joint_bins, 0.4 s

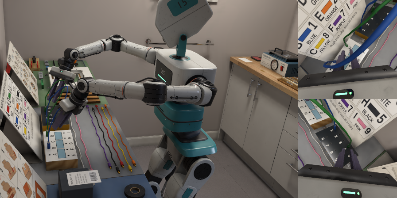R joints 99 51 -104 80 -74 51 -24, 640 -253 102, 42 36 -83, 73 -68 8, 20. L joints 104 26 -109 79 -82 49 3, 642 61 115, 41 -33 -85, -74 -66 -10, 20. Torso joints 352. Base. Camera 768 1420 840, -34 -86 -39, -94 33 10

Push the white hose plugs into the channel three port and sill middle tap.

156 129 127 127 133 189 94 40 153 137 131 130 152 197 76 39 128 128 128 128
